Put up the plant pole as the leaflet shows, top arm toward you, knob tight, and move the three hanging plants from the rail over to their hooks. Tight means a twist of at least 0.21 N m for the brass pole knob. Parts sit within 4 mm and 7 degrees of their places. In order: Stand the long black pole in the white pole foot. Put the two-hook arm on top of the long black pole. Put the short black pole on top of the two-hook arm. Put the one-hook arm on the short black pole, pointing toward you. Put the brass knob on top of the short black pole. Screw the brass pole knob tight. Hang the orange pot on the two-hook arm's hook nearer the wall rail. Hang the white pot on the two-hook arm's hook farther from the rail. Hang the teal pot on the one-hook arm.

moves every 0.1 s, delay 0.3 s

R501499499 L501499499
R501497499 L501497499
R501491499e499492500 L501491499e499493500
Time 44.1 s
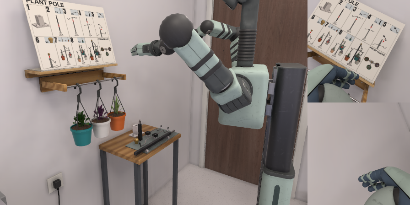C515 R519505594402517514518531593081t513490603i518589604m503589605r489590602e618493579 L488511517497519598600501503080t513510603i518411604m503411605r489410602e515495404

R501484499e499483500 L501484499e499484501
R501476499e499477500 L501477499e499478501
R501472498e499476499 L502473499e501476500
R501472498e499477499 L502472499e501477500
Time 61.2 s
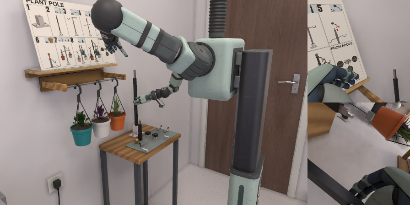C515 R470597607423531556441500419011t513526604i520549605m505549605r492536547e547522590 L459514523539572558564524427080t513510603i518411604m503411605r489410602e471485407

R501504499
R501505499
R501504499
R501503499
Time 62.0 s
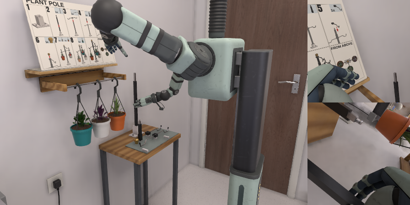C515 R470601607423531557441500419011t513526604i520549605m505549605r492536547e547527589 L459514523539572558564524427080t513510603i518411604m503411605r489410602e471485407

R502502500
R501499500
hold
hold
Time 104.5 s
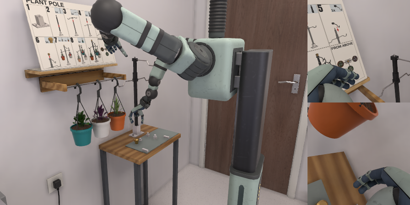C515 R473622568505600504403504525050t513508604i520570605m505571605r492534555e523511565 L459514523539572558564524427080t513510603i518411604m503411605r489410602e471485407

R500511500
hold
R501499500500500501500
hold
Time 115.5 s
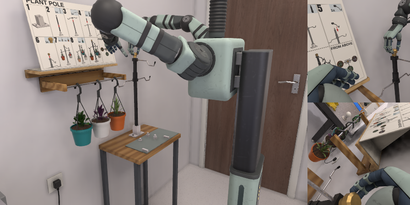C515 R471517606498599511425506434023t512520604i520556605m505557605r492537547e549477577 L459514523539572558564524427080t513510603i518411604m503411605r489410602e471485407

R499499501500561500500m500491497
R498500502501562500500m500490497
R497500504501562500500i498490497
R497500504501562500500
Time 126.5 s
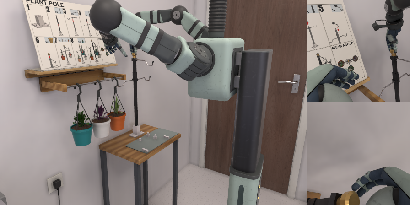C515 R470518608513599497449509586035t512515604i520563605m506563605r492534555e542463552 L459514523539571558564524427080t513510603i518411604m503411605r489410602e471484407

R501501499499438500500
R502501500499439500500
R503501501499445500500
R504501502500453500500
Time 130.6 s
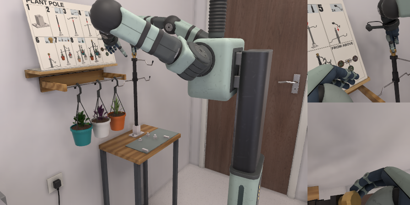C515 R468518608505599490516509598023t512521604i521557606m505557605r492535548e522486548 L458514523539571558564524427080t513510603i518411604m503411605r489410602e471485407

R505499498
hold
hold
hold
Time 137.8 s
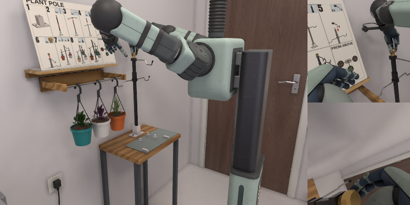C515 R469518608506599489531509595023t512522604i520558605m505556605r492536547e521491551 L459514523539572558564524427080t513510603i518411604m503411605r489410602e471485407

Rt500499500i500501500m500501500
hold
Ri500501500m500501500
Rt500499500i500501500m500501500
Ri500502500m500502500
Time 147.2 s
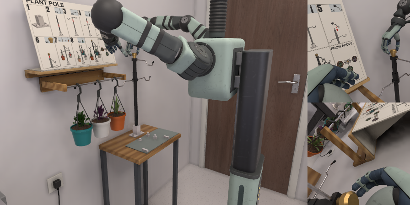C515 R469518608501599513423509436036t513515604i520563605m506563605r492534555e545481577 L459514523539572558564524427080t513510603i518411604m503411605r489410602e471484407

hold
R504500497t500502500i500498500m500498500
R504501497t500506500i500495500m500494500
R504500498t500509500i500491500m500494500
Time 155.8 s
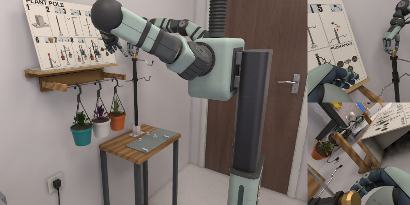C515 R469519608500599513425508434024t512521604i520558606m505557606r492534554e547479577 L459514523539572558564524427080t513510603i518411604m503411605r489410602e471484407

R500499501501561500500t503518495i499491498m500492498r500500498
R499499501501562500500t503520494i499490497m499491497r500500498
R499500501501561500500r500500498
R500500501501561500500r500500498
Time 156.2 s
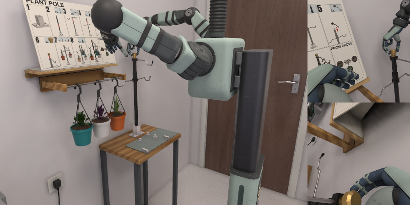C515 R469518608509599508400508502023t512521604i520557605m505557605r492534551e552463565 L459513523539572558564524427080t513510603i518411604m503411605r489410602e471484407

R501499501501561499500m500492497r500501498
R502499501500561499500
R502500500500557500500
R500499498500549501500
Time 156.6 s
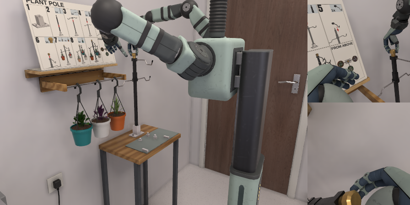C515 R469519608512599499437508577023t511521604i521557605m505556605r492534549e540464551 L459514523539572558564524427080t513510603i518411604m503411605r489410602e471484407

R499499497500543501500t504519494r500501499e467561508
R501499496500533500500
R505500496500518498500
hold
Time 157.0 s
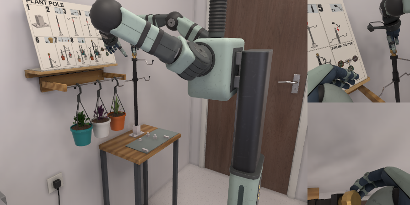C515 R469519609507599490509509599023t511521604i521557605m505556605r492535548e523485547 L458514523539571558564524427080t513510603i518411604m503411605r489410602e471485407

Rt504514496i498492498m500495498
hold
hold
hold
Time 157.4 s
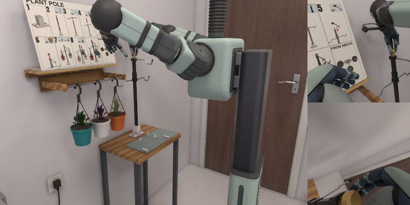C515 R469519608506599489531509595023t512522604i521557605m505556605r492536547e521491550 L459514523539572558564524427080t513510603i518411604m503411605r489410602e471485407

R504499500
R505499500
hold
hold
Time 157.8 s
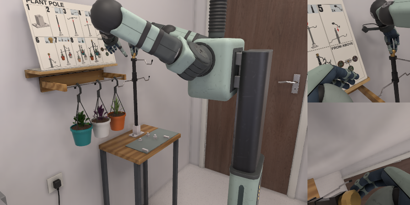C515 R469519608506599489531509595023t513521604i520558605m505556605r492536547e521491551 L459514523539571558564524427080t513510603i518411604m503411605r489410602e471485407

Rt502514496
Rt501511498i499493499m500496499
Rt500504499i499497499m500499499
Rt500499500i500501500m500501500
R504499499
Ri500501500m500501500
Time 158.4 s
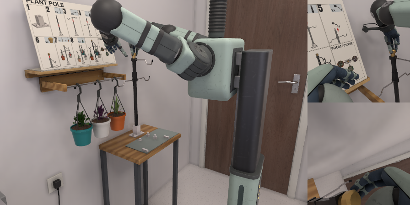C515 R469519608506599489531509595024t513520605i520558605m505557605r492536547e521491550 L459514523539572558564524427080t513510603i518411604m503411605r489410602e471485407

Rt500499500i500501500m500501500
Rt500498500i500503500m500503500
Rt500494500i500505500m500505500r500499502
Rt500496500i500504500r500499504
Ri500502500r500499504
R503500500500498501500r500499505
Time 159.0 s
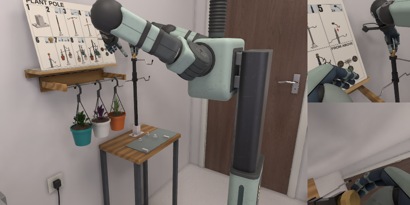C515 R469518608506599489531509595029t513518605i521561606m505560605r492536547e521491550 L459514523539571558564524427080t513510603i518411604m503411605r489410602e471485407

R503500500500485501500i499499500r500499504
R503500500500470501500r500499504
R505500499500461500500
R505499499500452499500
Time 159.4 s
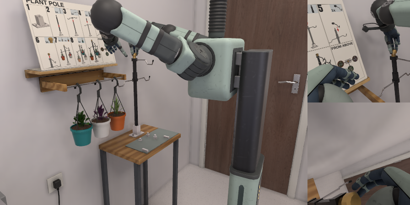C515 R469518608505599489528509596036t513515605i521564606m505563605r492534552e522488548 L459514523539571558564524427080t513510603i518411604m503411605r489410602e471485407

R503499499501444500500
R501500499500439501500
R500501499499438501500
R500501499499438501500
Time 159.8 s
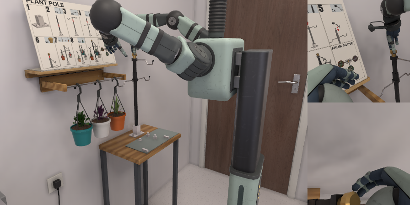C515 R470518608512599494469509594036t513515605i520563606m505563605r492534555e537467550 L459514522539571558564524427080t513510603i518411604m503411605r489410602e471485407

R500500499499438501500
R502500499499438500500
R503501500499439500500
R503501501500445500500
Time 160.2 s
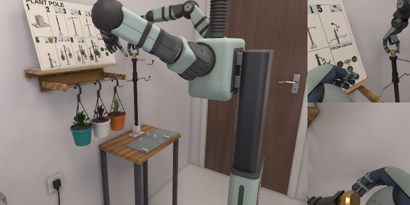C515 R469518607511599505407508536036t513515605i520563606m505563605r492534555e552463563 L459514523539572558564524427080t513510603i518411604m503411605r489410602e471485407

R504502502500452500500
R504502501500459500500e473547518
R504502500500475500500e479533509
Re488516502
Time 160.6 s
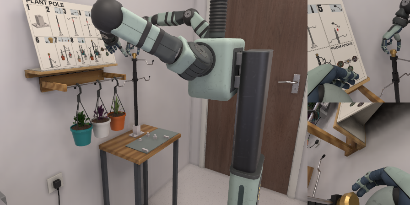C515 R469518607503599512410508456036t513515605i520563606m505563605r492534555e549476576 L459514523539572558564524427080t513510603i518411604m503411605r489410602e471485407

hold
hold
hold
hold
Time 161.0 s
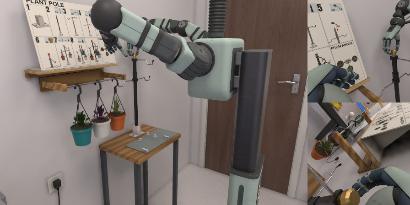C515 R469518608499599513428508431036t513515605i520563606m505563605r492534555e545483578 L459514523539572558564524427080t513510603i518411604m503411605r489410602e471485407

hold
hold
R502500498500500500500
R502499498
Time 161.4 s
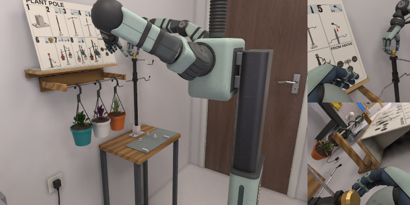C515 R469518608500599513427508432036t513515605i520563606m505563605r492534555e545483578 L459514523539572558564524427080t513510603i518411604m503411605r489410602e471485407

hold
hold
hold
R503500498t500504500i500496500m500496500
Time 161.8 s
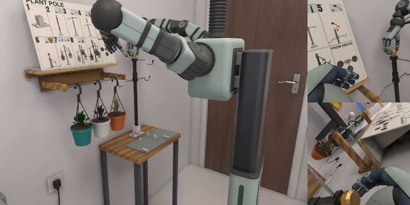C515 R469518608500599513427508432036t513515605i520563606m505563605r492534555e544484578 L459514523539572558564524427080t513510603i518411604m503411605r489410602e471485407

R504500497t500507500i500492500m500493500
Rt500510500i500490500m500490500
R504499498t500505500i500494500m500495500
Rt500501500i500498500m500499500
R502500499t501516495i499492497m500494497r500500499
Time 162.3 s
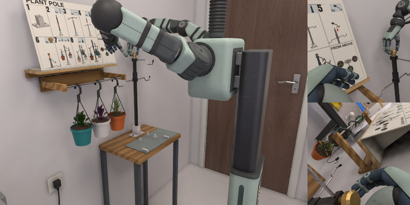C515 R469518607500599513427508432027t513519605i520559606m505559605r492534555e545482578 L459514523539572558564524427080t513510603i518411604m503411605r489410602e471485407

Rt503531488i498485495m500487494r500500497
R501500498500503500500t505540480i497479491m499482490
R501499498500520500500t505538481m499482491
R501499499500539500500t505538481i497478491m499481491r500500498
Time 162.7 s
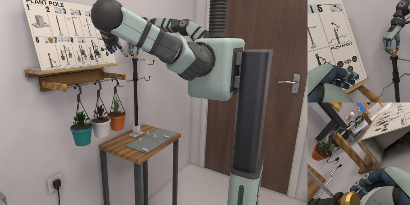C515 R470518607500599513427508432024t513520605i520557606m505556605r492534555e546482578 L459514523539572558564524427080t513510603i518411604m503411605r489410602e471485407

R502499499500545500500r500500498
R502499500501540500500r500500498
R501499501501535500500
R500499501500534500500r500500498e496485478
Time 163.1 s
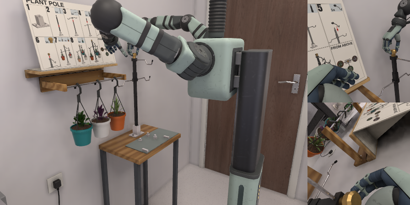C515 R469518607504599511408508461021t512522604i518557605m502555604r492534552e552470573 L459514523539572558564524427080t513510603i518411604m503411605r489410602e471485407

R500499501500533500500
R500499500501533500500
R501499500501533500500t504538481r500501498
R501499500500533500500
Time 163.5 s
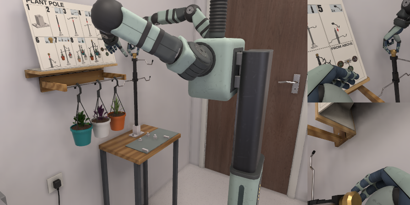C515 R469518608509599507401508511021t513522604i517557605m501554604r492534550e552463564 L459514523539572558564524427080t513510603i518411604m503411605r489410602e471485407

R501499500500533500500
R501499500501533500500
R502499500501533499500r500501499
R503499500500533500500
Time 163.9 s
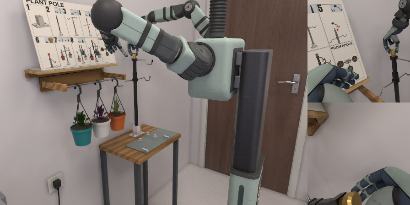C515 R469518607511599502417508555021t511522604i518556605m501555605r492535548e547461556 L459514523539572558564524427080t513510603i518411604m503411605r489410602e471485407

R502499500500500500500
hold
hold
hold
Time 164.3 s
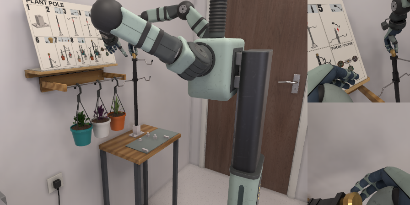C515 R469519607511599497448508585020t506522604i518555605m501555605r492536547e541463551 L458514523539571558564524427080t513510603i518411604m503411605r489410602e471485407

hold
R500499499500501500500
R501499499500504500500
R502499499500508500500t510538481
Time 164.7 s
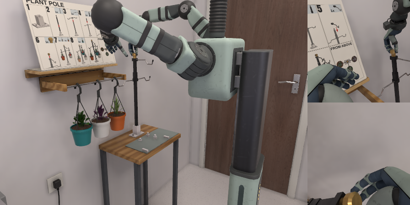C515 R469519608512599499436508577021t508522604i518556605m500555605r492536547e543463552 L459513523539572558564524427080t513510603i518411604m503411605r489410602e471485407

R503499500500511500500
R503499500500512500500
R503499500500511500500
R503499500500511500500
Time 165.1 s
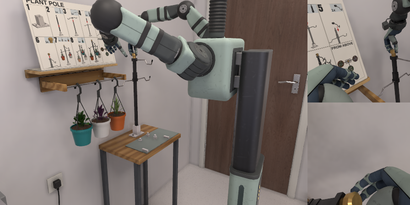C515 R469519607511599498442508581020t508522604i518556605m501555605r492536547e541464551 L459514523539572558564524427080t513510603i518411604m503411605r489410602e471485407

R503499501500509500500
R503499501500506499500
R503499501500504499500t514537481
R503499500500504500500
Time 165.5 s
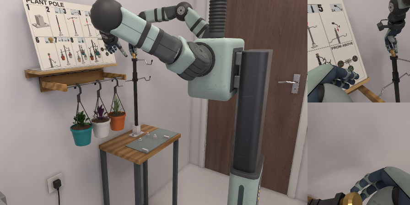C515 R469519607511599497455508589020t506522604i519555605m501555605r492536547e538466549 L459514523539571558564524427080t513510603i518411604m503411605r489410602e471485407

R503499500500505500500
R503499500500505500500
R503499500500505500500
R503499500500504500500
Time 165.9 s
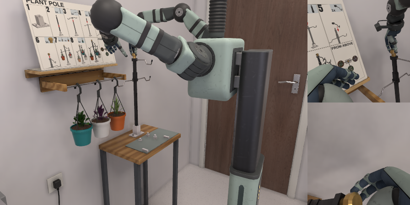C515 R469519607511599496460508591020t506522604i519555605m501555605r492536547e537467548 L459514523539571558564524427080t513510603i518411604m503411605r489410602e471485407

R502499500500499500500t515537481i498480492
hold
hold
hold
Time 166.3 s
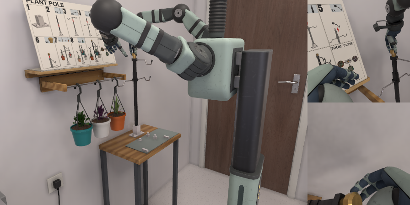C515 R469519607510599496464508593020t506522604i519555605m501555605r492536547e536467548 L459514523539571558564524427080t513510603i518411604m503411605r489410602e471485407

hold
R502500500500495500500t511528490i498485495m503486494
R503500500500489500500t503508498i499495499m501496499
R503500499500487500500t499500500i500501500m499500500
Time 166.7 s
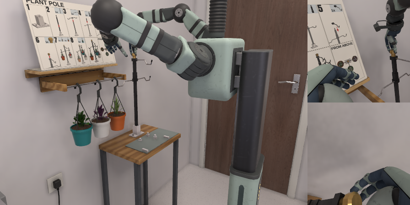C515 R469519607510599496462508592020t507522604i519555605m501555605r492536547e536467548 L459514523539571558564524427080t513510603i518411604m503411605r489410602e471485407

R503500500500487500500t499500500m499501500
R502499500500488500500t499500500i500501500
R501498500499489500500m500501500
R501498499499492500500t500498499i500503500m500503500
